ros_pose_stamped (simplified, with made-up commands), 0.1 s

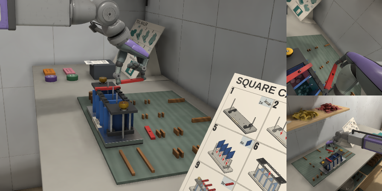R 741 62 967, -2 0 -100, 98 17 -2, 49, tips 15 0 122, 16 95 121, 7 32 73, -8 29 66, -17 31 58. Base. Camera 343 -800 1229, 43 84 -32, 90 -44 4
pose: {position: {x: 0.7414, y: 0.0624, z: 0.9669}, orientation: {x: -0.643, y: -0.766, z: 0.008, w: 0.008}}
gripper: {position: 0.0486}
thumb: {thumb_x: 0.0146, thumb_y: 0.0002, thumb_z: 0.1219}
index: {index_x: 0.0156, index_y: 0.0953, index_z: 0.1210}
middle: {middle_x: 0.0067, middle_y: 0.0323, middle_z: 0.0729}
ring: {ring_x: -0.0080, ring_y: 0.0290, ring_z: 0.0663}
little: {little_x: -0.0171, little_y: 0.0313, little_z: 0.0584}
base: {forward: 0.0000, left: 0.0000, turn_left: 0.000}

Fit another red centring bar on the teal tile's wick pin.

pose: {position: {x: 0.7052, y: 0.0646, z: 0.9744}, orientation: {x: -0.701, y: -0.713, z: 0.012, w: 0.012}}
gripper: {position: 0.0339}
thumb: {thumb_x: 0.0145, thumb_y: 0.0068, thumb_z: 0.1220}
index: {index_x: 0.0157, index_y: 0.0885, index_z: 0.1223}
middle: {middle_x: 0.0066, middle_y: 0.0323, middle_z: 0.0733}
ring: {ring_x: -0.0082, ring_y: 0.0292, ring_z: 0.0651}
little: {little_x: -0.0167, little_y: 0.0314, little_z: 0.0591}
base: {forward: -0.0003, left: 0.0000, turn_left: 0.000}
